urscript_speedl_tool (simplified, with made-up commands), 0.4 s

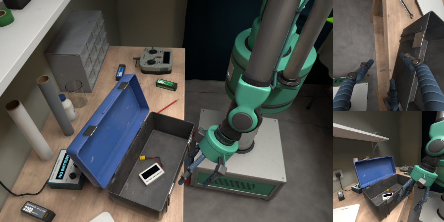R 83 749 384, -40 90 -13, -70 -40 -60, 92. Camera 798, 0 74 67, 100 0 0

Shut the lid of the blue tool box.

speedl(in_tool([-0.010, -0.001, 0.006, 0.00, 0.00, 0.00]), a=5)
rq_move(72)
